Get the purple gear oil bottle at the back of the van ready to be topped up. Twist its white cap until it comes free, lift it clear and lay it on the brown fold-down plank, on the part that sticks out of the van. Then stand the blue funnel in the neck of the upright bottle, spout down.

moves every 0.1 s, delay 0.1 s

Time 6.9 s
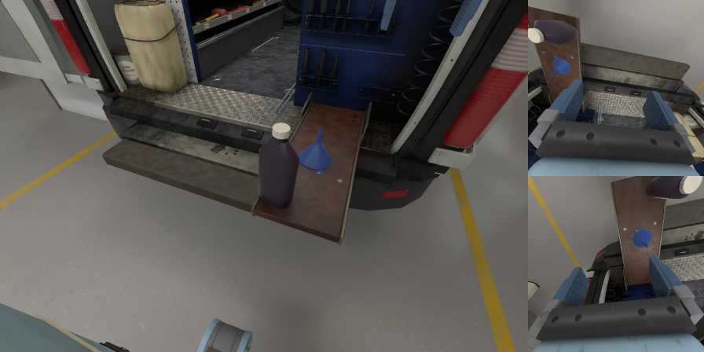C544 R563523359500600500407500538094e616491275 L448514385500600500407500538094e374487321

hold
R498500500500504500500 L502503500500502499500
R495501500500510500500 L505509500501506497500
R488503500500520500500 L509519500502512493500
R482505501500531500500 L514529500503518489500
R476507501500541500500e484490503 L518537500503524485500e486526505
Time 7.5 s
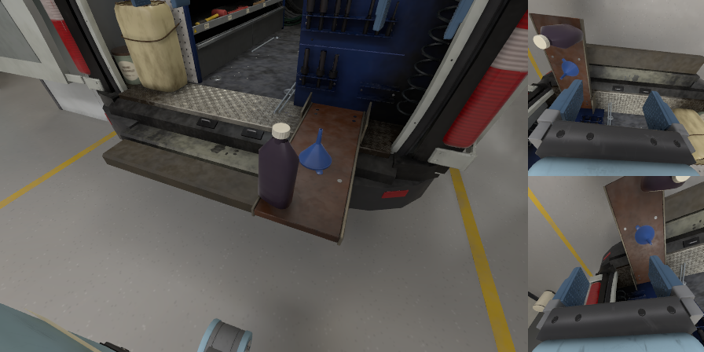C544 R560524359500600500418500558094e615490276 L451520385508600502413506550094e372491322

R473508501500549500500e480487503 L521544500504528483500e486529506
R471510500500553500500e478487504 L523547499505530482500e488533507
R471511500500554500500e478488503 L523548499505531481500e490534509
R472512501500554500500e477489503 L523548499505532481500e494533510
R472512501500554500500e476489503 L523548499504532481500e498531511
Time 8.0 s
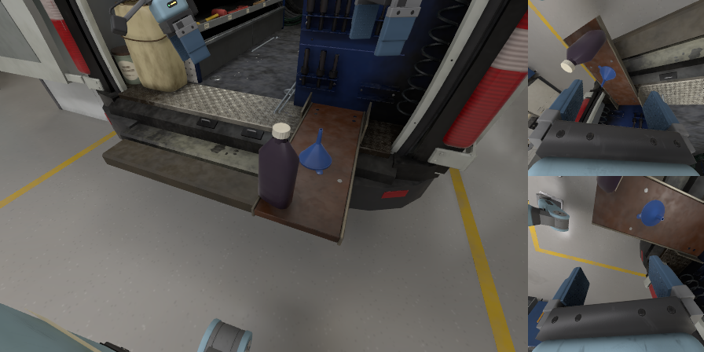C544 R545529359500600500500500600094e604484278 L463544384539592496457522588094e366507326

R473514500500554500500e475489503 L523547498504531481500e503530513
R474515501500554500500e474489502 L523547497505531481500e507530513
R474515501501554500500e472490502 L523547495505531481500e511530516
R474516500501554500470e471491501 L523546494504531481500e516530518
R474517500500554500500e470492501 L525545491504530482500e520530520
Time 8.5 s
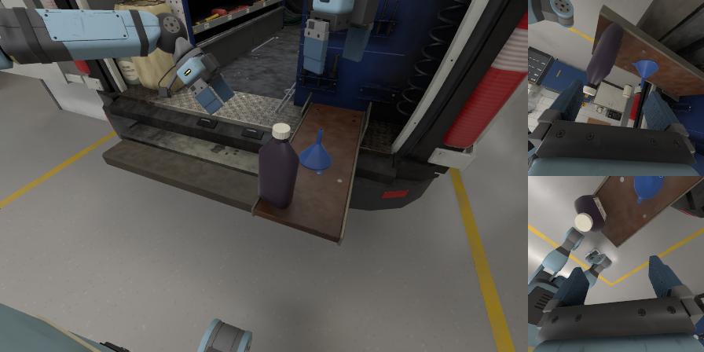C544 R530537360500600500586500551094e589478279 L476570382560575473522517596094e368523333

R475518501500554501500e469493501 L527545489504527483500e523530520
R477519501501553500500e474498503 L525541487504522486500e522526517
R478521500500554500500e484507508 L523534487503516490500e520521513
R480522500500554500500e492514512 L518524489502509495500
R482524500500554500500e496517513 L512514493501503498500
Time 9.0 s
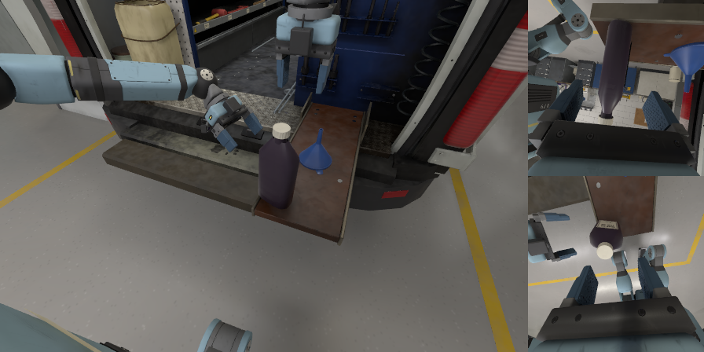C544 R517548360500600500588500453064e575477281 L489591376561562451562501579094e380538343

R484524500500551500500e497517512 L506506496
R487523500500547500500e497514510 L501502499500500500500
R491519500500538500500e498512508
R495514500500527500500e502510505 L500500500
R498508500500516500500e502506503
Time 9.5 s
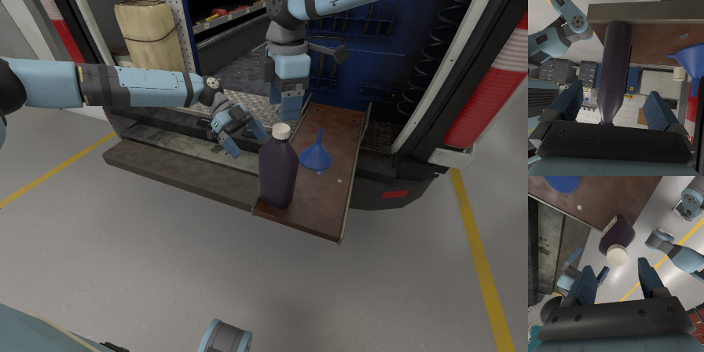C544 R510560360500600500523500403064e573485287 L492594375561562451563500578094e382540344

R500503500
R500500500500501500500
hold
hold
R501502500 L502501498
R501504500 L505502496
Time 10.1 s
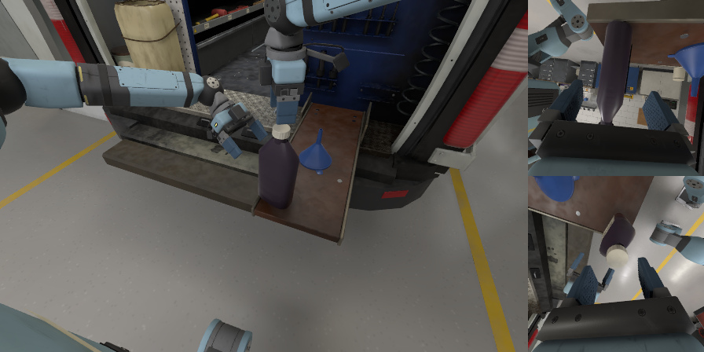C544 R510562360500600500514500401064e573487288 L492594375561562451563500578094e382540345

R500509500 L511505492
R500514500 L517507487
R500518501 L521509483
R500520500e502512506 L523510480e512502506
R499518500e506515507 L521509483e512500506
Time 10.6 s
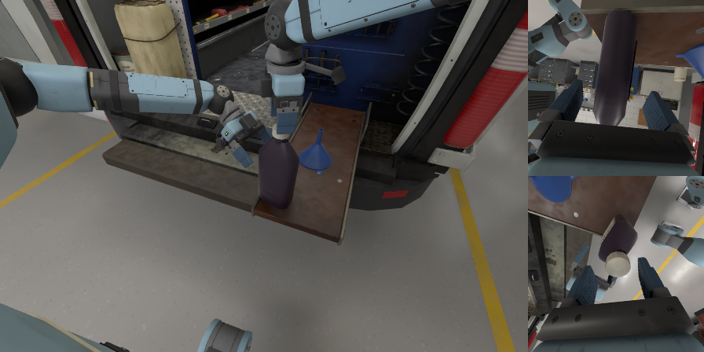C544 R510568360500600500514500401064e573489290 L500598368561562451563500578094e386541346

R500513500e507512506 L516507487
R500508500e504508504 L510504492
R500504500 L504502496
L501501499
R500500500501500500460 L500500500500499500460
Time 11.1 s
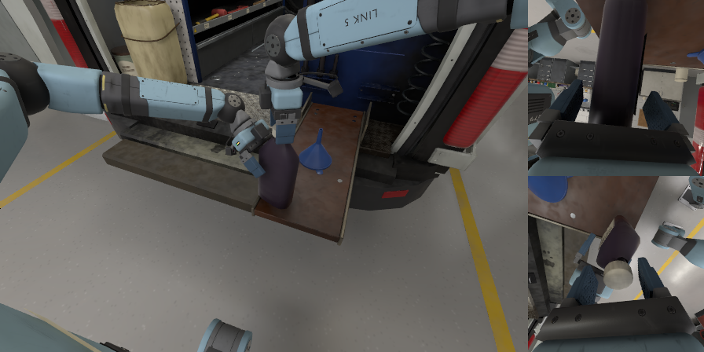C544 R510574360500600500514500401064e575494292 L506600363561562451563500578094e390542348

R500500500500500500460 L500500500500500500460
R500500500500500500460 L500500500500500500460
R500500500500500500460 L500500500500500500460
R500500500500500500490 L500500500500500500490
R500500500500500500490 L500500501499500500490
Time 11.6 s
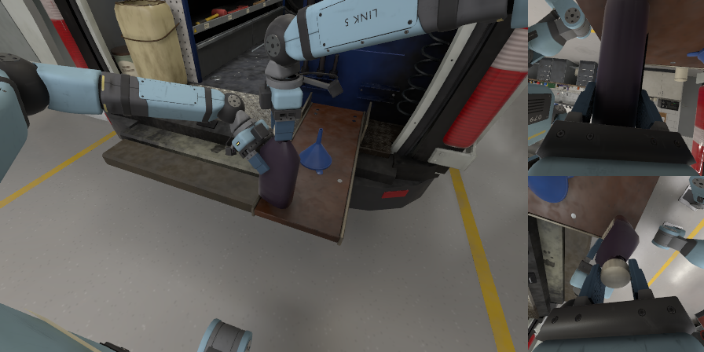C544 R510574360500600500514500401038e575494292 L506600363562562451563499578058e390542348

R500500500500500500490 L500500501499500500490
hold
hold
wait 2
R500500500500488500500
R500500500500475500500
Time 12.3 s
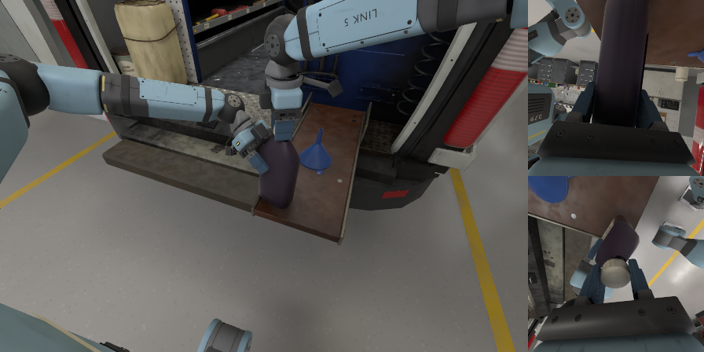C544 R510574360500600500515500401038e575494292 L506600363562561451563499578058e390542348

R499500499500460501500 L500500500500501501500
R499500499499449500500
R499500499499445500500
R500500499498445500500
R500500499498446500500
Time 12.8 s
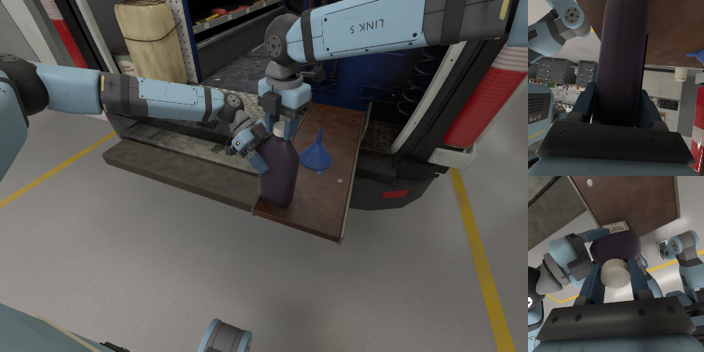C544 R510573360500600502583501444038e580500294 L506600363562561451562500578058e390542348

R500500499498446499500
R499501499498446499500e503512504
R499501499497446499500
R499501499498446498500
R500501499498446498500
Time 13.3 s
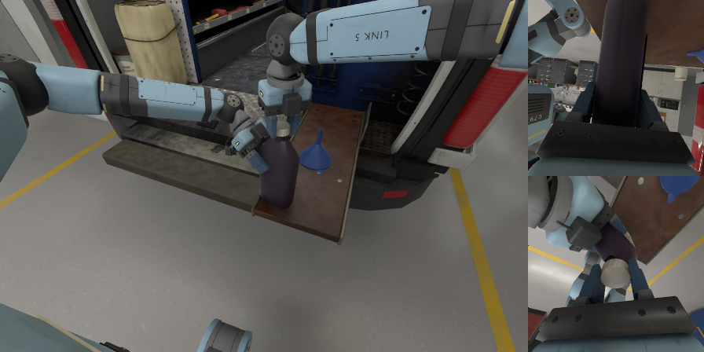C544 R510573360499600502591500542038e585507296 L506600363562561451563499578058e390542348

R500501499499446498500
R499501500499447498500
R499501500499446498500
R499501499499446498500
R499500499500446498500e499506502
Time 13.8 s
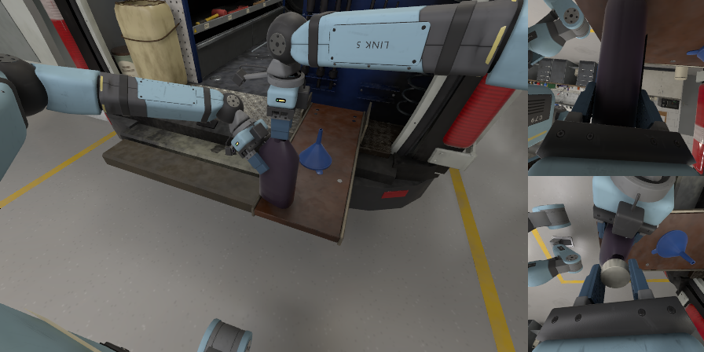C544 R510573361498600501512500599038e588514298 L506600363562562452563498578058e389542348

R499500499500446498500
R499500499500447498500
R499499499500447498500
R499499499500446498500
R499498498500446498500 L500501501
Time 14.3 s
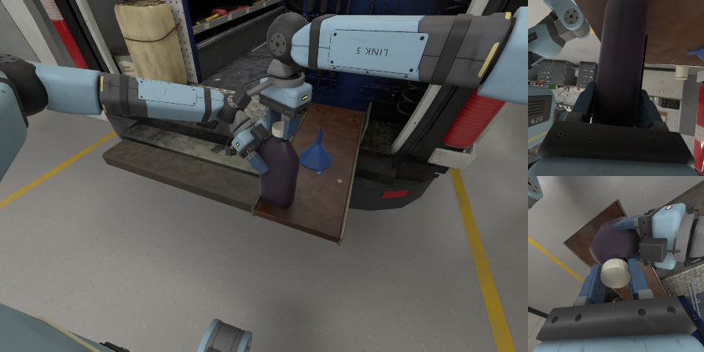C544 R510573361499600501422498563038e589520299 L506600363562562452563497578058e389542348

R499498498500446498500
R499498499500446498500
R499498499500446498500e497502501
R500498499500450498500
R499499499500469499500
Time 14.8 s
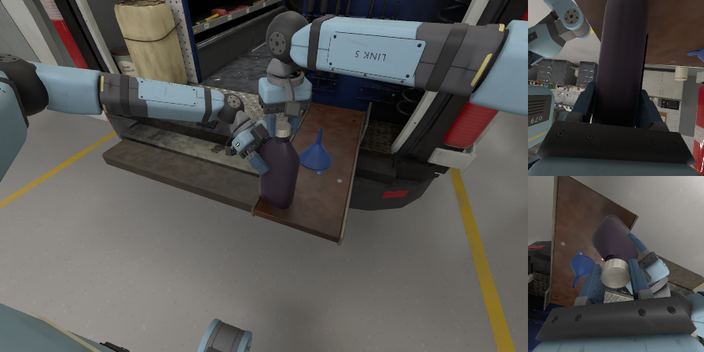C544 R510572361499600500406500467038e589524299 L506600363562562451563498578058e389542348

R499500499500489500500
hold
hold
R500498499 L500500501498500501536
R500495499
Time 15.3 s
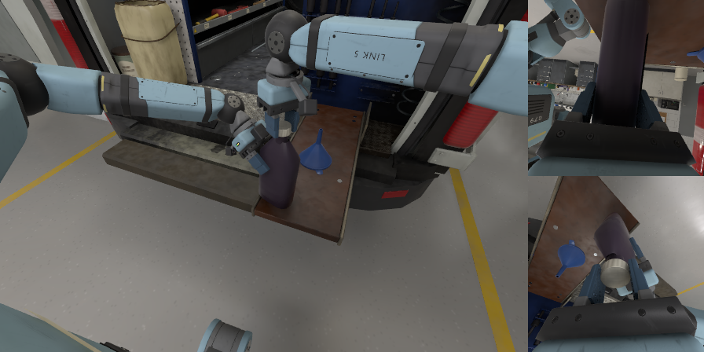C544 R510572360500600501414500450038e589524300 L506600363562562451563499578058e390542348

R501490499
R504485500
R514483503500501500500 L500500500500499500500
R525485506500502500500
R538494508500503500500 L497499502500500500500
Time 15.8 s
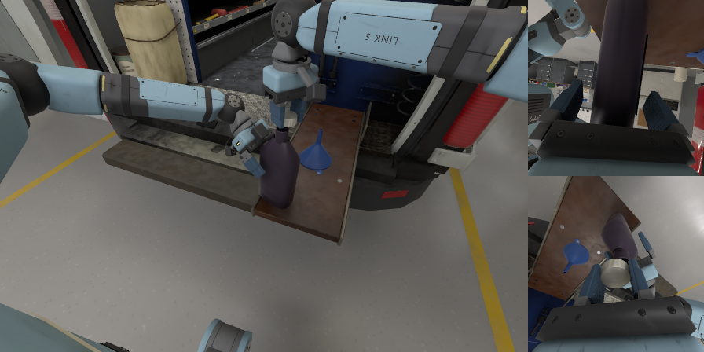C544 R514565361500600500413500450038e591521299 L506600363562562451562500578094e390542348

R546506509500503500500 L494497505
R546522509499503500500 L487494512
R540536509499504500500 L481490520500498500500e488496495
R531548507500503499500 L480488531500492500500e487494494
R523556505501502499500 L486486540500486501466e490494495
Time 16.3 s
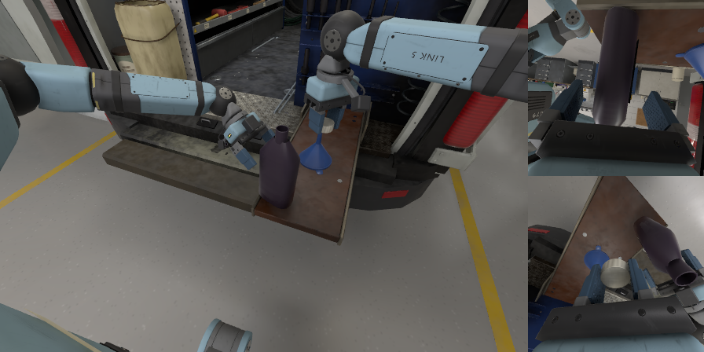C544 R537576366500600500410500456038e605525295 L500597370563562453560500580094e386541347

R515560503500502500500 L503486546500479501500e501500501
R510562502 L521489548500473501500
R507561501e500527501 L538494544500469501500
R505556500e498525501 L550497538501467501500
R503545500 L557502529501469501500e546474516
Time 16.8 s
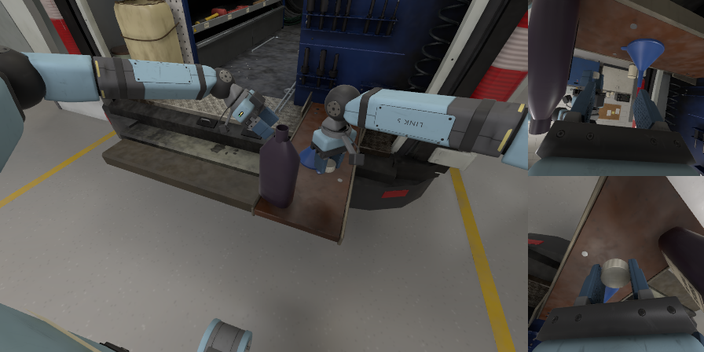C544 R543608367500600499409500458038e609541294 L509591394576563486517501598060e390538348

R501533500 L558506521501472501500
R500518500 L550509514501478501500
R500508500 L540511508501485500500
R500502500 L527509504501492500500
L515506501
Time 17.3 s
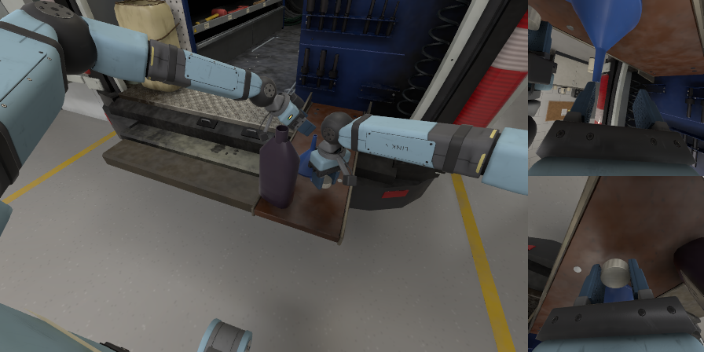C544 R544621367500600500409500458038e607549295 L535595404575564517477500597060e416526355

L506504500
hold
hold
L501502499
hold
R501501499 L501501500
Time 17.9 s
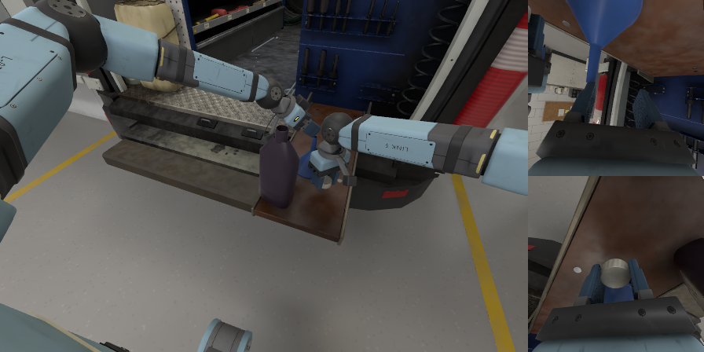C544 R544621367500600500409500458038e607549295 L537596404575564518476500597060e421525356

R502501497 L501499500
R502503494 L501496498
R503505491 L501493496500501500500
R503507490 L500493491500504500500
R503509490 L500497487500506500500e493504500
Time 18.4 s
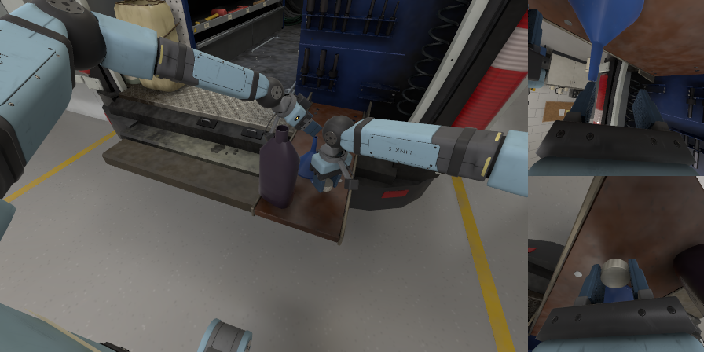C544 R545623365500600500409500458038e610549294 L538595403575564518477500597060e421524355

R503511492 L500506484500508500500e493512501
R502512495 L501514484500510500500e494521502
R501511497 L504521488500509500500
R500509498 L508523493500507500500
R500506499 L511521497500505500500
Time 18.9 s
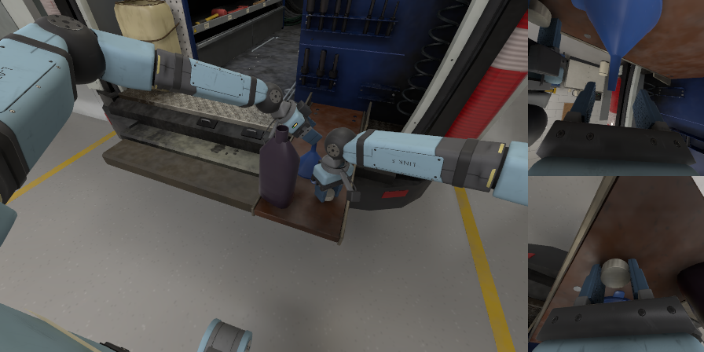C544 R546628361500600500409500458038e612552292 L538599395576564507492500600060e418532356

L512517499
L509511500
R500500500 L506506500500500500500
hold
L501501500
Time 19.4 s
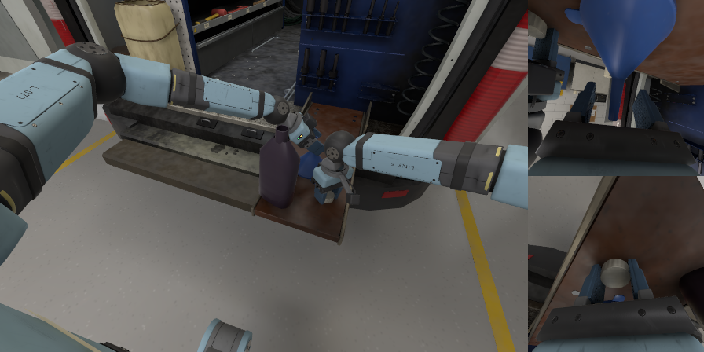C544 R546630361500600500409500458038e612553292 L543607395576564503496500600060e422540357

R500500500500500500520 L500500500500500500460
L500500500500500500460
L500500500500500500460
L500500500500500500460
L500500500500500500472
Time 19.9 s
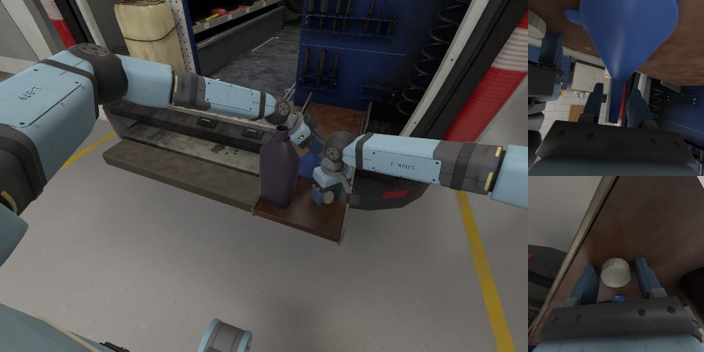C544 R546630361500600500409500458058e612553292 L544607395576564503497500600028e423541357

hold
hold
hold
R500496500
R500490500 L500499500
R501481498 L500496500
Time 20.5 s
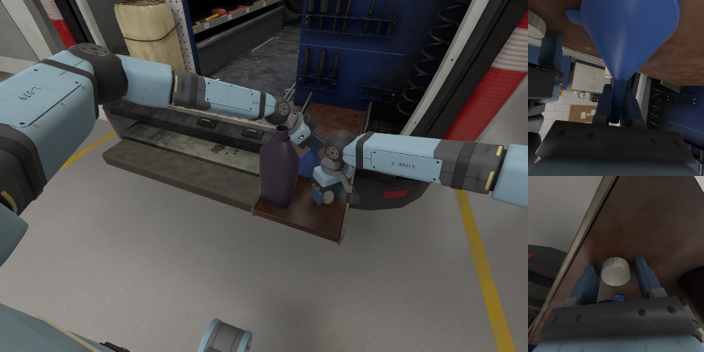C544 R546629361500600500409500458058e612552292 L544607395576564503497500600016e423541357

R501473496 L499491500498500500500
R502463493 L497482501494500500500
R503456490 L495474503488501499500
R502452487 L493466504478501499500
R501451485 L490460506469501499500
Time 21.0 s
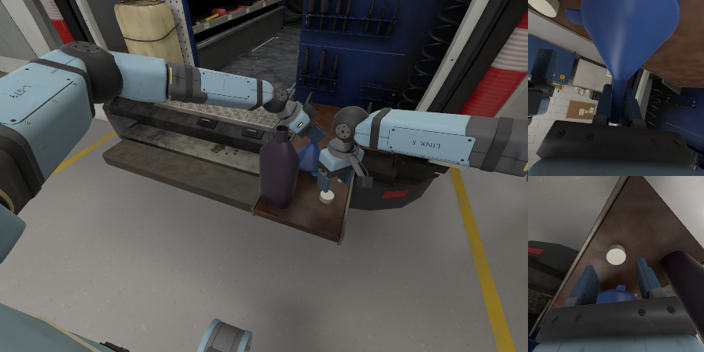C544 R547610357500600500409500458058e617543290 L542598395577564493497514599016e421540357

R499452485500501501500 L487455507464502499500e500526499
R497451485500503502500 L485454508461502499500e507536500
R494452486500507503500 L482456508459502500500e511533498
R492452486500510505500 L482455505458502500500e515532498
R489451486500512508500 L480454501458502500500e511530496
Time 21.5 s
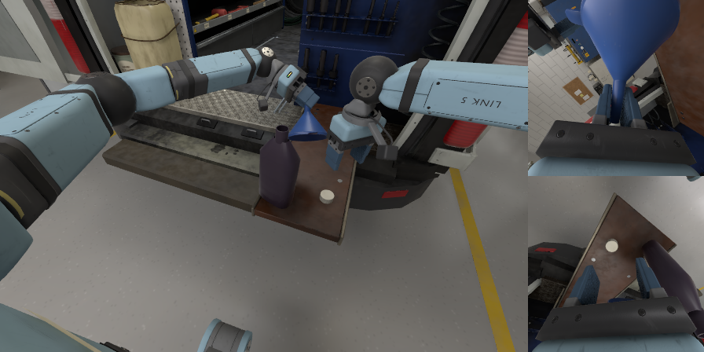C544 R545583349496600501406497465058e623529285 L534573399576543452500575566016e422552356

R487452487500515509500 L477456497458502500500e506531495
R484453488500516509500 L474461491458502500500e498538492
R481453489500516509482 L471466486458502501500e489545487
R478454491500517509500 L468473480458502501500e482554481
R474456493500517510500 L467481474458502501500e479562473
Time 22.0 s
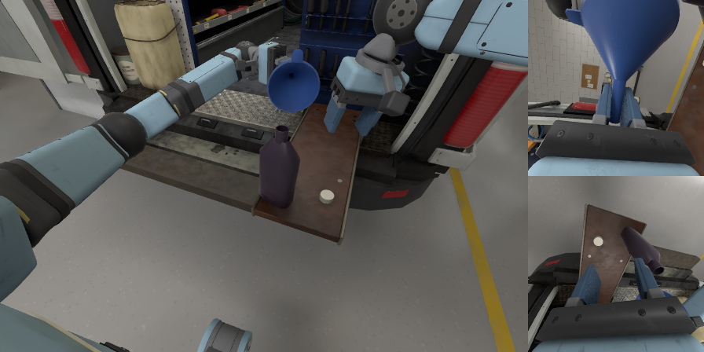C544 R537557342481598505402481493043e626518281 L520551395575496433499600493016e422571352

R470458496500516510500 L467490470458502502500e479568464
R468461499500516509500 L469497468459502502500e482570455
R464464504501516509500 L471503467458502502500e486571446
R461469509501516510500 L472508466458502502500e490569439
R459476515501516510500 L473512467458502502500e494564432
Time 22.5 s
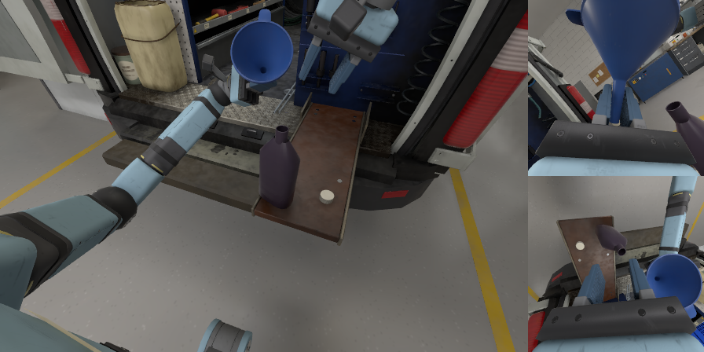C544 R519535342467593515409464523040e620508282 L503549378574452453494566425016e412607332

R460482521501516509500 L474514469459501502500e497556429
R466489523501514508500 L477513473465501502500e497543435
R473495521501512507500 L481511478472501502500e497529447
R483499516501508505500 L488507486481501502500e498517464
R491500509501504502500 L493504492489501501500e499509480
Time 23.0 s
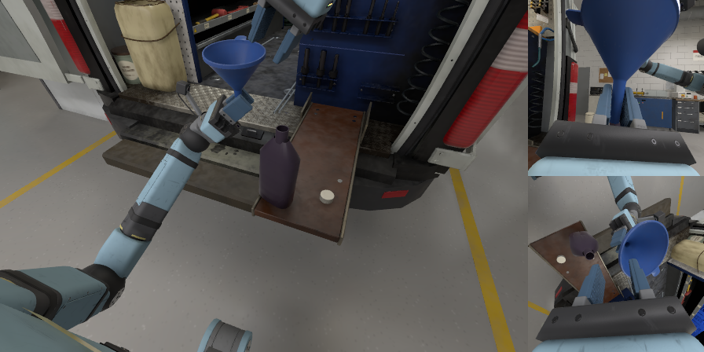C544 R500528352458587525425451544040e605504288 L490555364576436489491507401017e408633297

R497501504 L498502496e500504492
Le500501498
R500500501500500501500
hold
R500501500 L500500500
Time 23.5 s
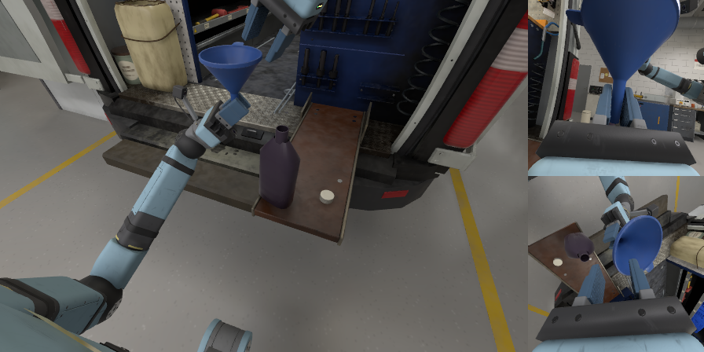C544 R499528354457586526427450546040e602504290 L489556362576436492490501400017e408635292

R499503501
R498507502
R495512503
R492517505
R491518506
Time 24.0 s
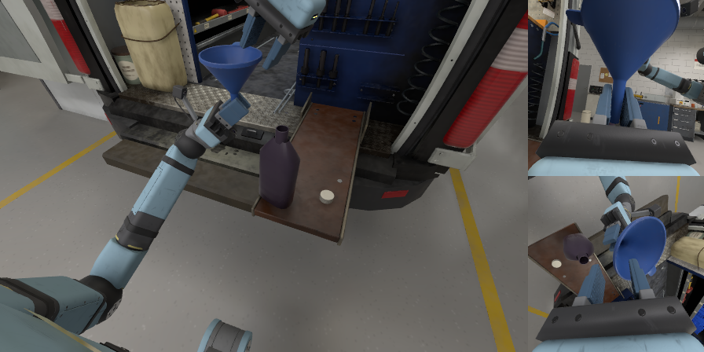C544 R497532355457586526427450546040e602505290 L489556362576436492490501400017e408635292

R492517505
R494513503
R496508502
hold
hold
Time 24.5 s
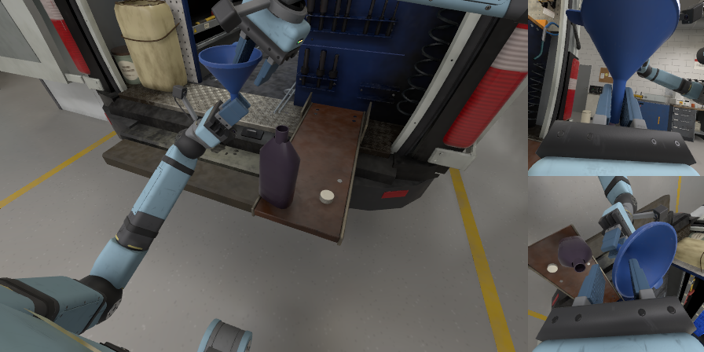C544 R494539357457586526427450546040e599509293 L489556362576436492490501400017e408635292

R500500500501500500460
hold
R500500500500500500500
hold
hold
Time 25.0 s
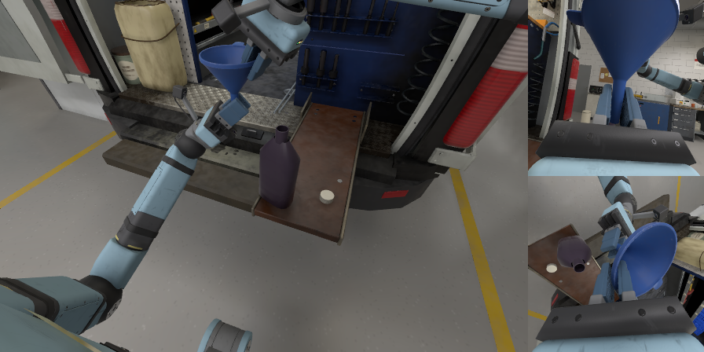C544 R494539357457586527427449546009e599509293 L489556362576436492490501400017e408635292

hold
hold
L500500500499500500500
hold
hold
L500500500500500500524
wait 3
R501500500
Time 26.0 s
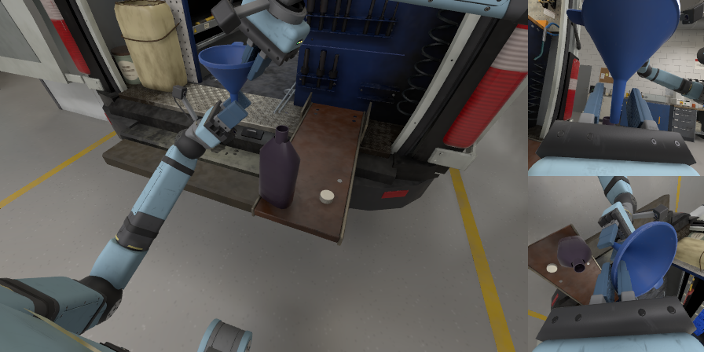C544 R494539357457586527427450545009e599509293 L489556362576436492491501400040e408635292

R505500499 L496500501
R511500499 L490500501500500500540
R520501498 L482500502500500500540
R529502497 L475500503500500500532e494502493
R536504497 L471500503e499504490
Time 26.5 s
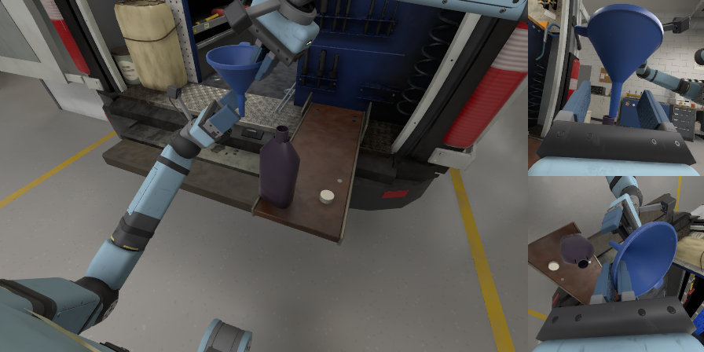C544 R499539357457586527427449545009e603510292 L485556363576436492491501400081e406635291

R538506496 L471500503e496502492
R533507497499500499500 L476500502
R526507498 L484500502
R516505499 L492499501
R509503499 L497500500
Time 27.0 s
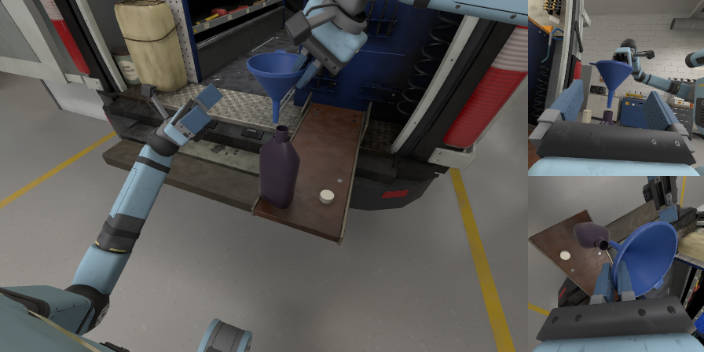C544 R517542355458587526426450546009e617513285 L471556364576436492491501400094e402635288

L499500500
hold
hold
R500501500
R500504500
R500509500
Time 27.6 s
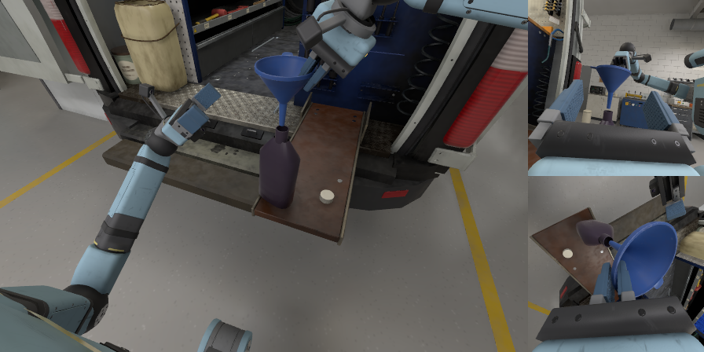C544 R519543355458587526426450546009e619514285 L471556364576436492490501400094e402635287

R501515500
R501521500499500500500
R500524500
R500524500e502508501
R500521499
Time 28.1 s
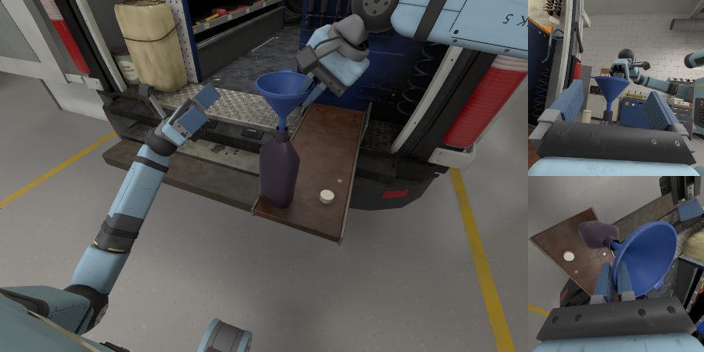C544 R519552355458587526426451546009e620518285 L471556364576436492491501400094e402635287

R500515499
R500510500
R500505500
R500503500500500500521
hold
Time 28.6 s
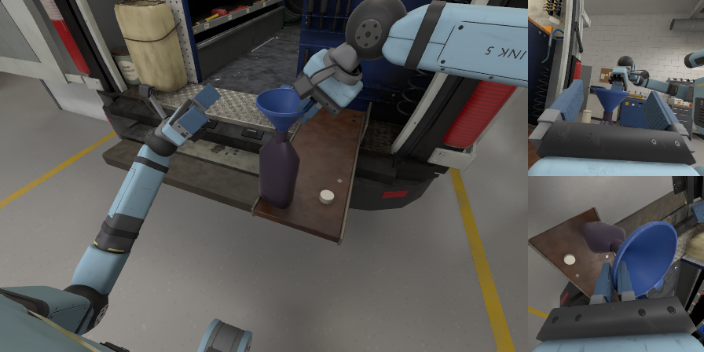C544 R519560355458587526426451546009e621521286 L471556364576436492491501400094e402635287

hold
hold
hold
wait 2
R502496499
R504491497500500500540
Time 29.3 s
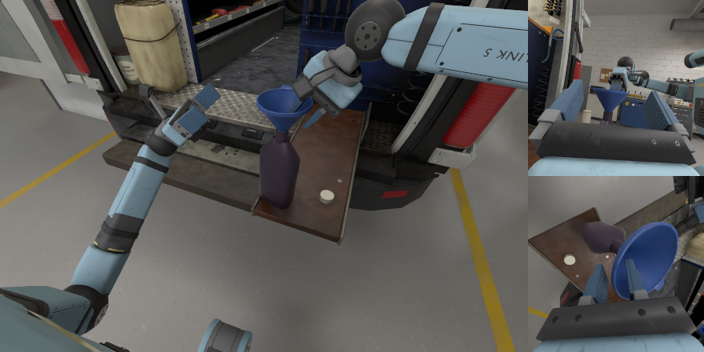C544 R519560355458587526426451546030e621521286 L471556364576436492491501400094e402635287

R508483495500500500540
R512475493500500500540
R516467490500500500540
R518463489500500500534
R516466490
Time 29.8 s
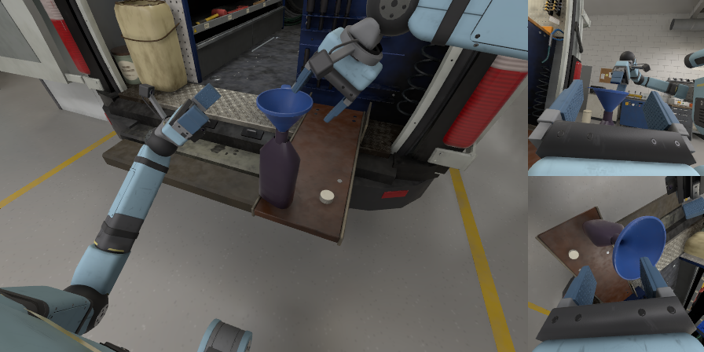C544 R524549351458587526426451546070e625517281 L471556364576436492491501400094e402635287

R513472492e508487489
R508483495e505490492
R504491498
R502497499
hold
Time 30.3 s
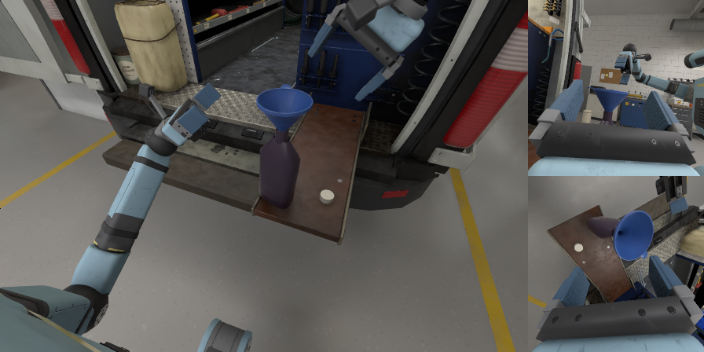C544 R530536348458587526426451546094e629511276 L471556364576436492491501400094e402635288

hold
hold
hold
hold
hold
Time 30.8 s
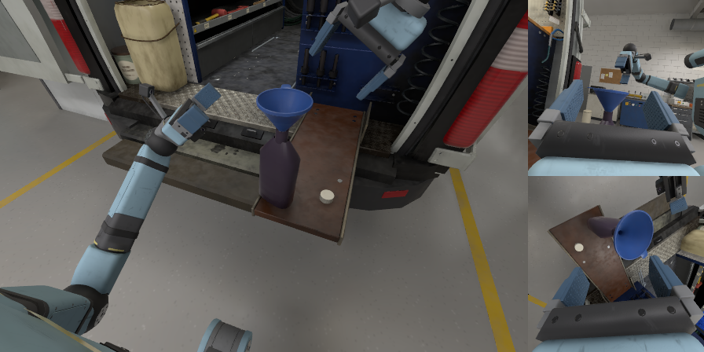C544 R531536347458587526426451546094e629511276 L471556364576436492491501400094e402635287

hold
hold
hold
hold
hold
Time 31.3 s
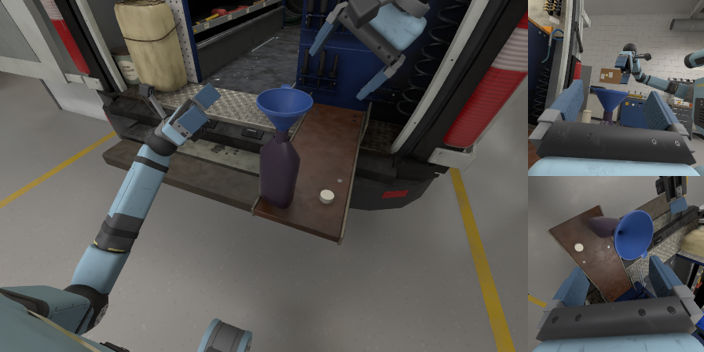C544 R531536348458587526426451546094e629511276 L471556364576436492491501400094e402635287

done
